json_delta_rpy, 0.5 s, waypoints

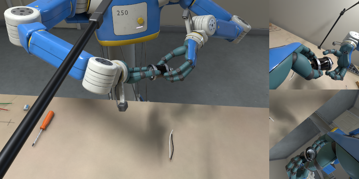R 531 -43 266, -15 97 -21, -78 -24 -57, 57, tips 15 10 125, 21 82 126, 4 83 126. L 524 11 259, 4 -92 -38, -99 -8 8, 38, tips 15 -19 124, 21 -71 125, 4 -73 125. Base. Camera 1058 -235 742, -69 19 -70, 27 96 0

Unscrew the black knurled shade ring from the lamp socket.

{"right": {"position": {"x": 0.1, "y": 0.0, "z": 0.2}, "rotation": {"roll": 4.3, "pitch": -38.8, "yaw": 7.1}, "grip": 0.39, "thumb": {"thumb_x": 0.1, "thumb_y": 15.6, "thumb_z": -1.8}, "index": {"index_x": 0.0, "index_y": -10.5, "index_z": -0.9}, "middle": {"middle_x": 0.3, "middle_y": -7.5, "middle_z": -0.9}}, "left": {"position": {"x": 1.8, "y": 0.5, "z": -1.1}, "rotation": {"roll": -2.8, "pitch": 13.8, "yaw": -3.1}, "grip": 0.24, "thumb": {"thumb_x": 2.9, "thumb_y": -29.1, "thumb_z": -8.1}, "index": {"index_x": -0.9, "index_y": 16.8, "index_z": -4.9}, "middle": {"middle_x": 1.1, "middle_y": 11.6, "middle_z": -3.1}}, "base": {"forward": 0.0, "left": -0.2, "turn_left": 0.0}}
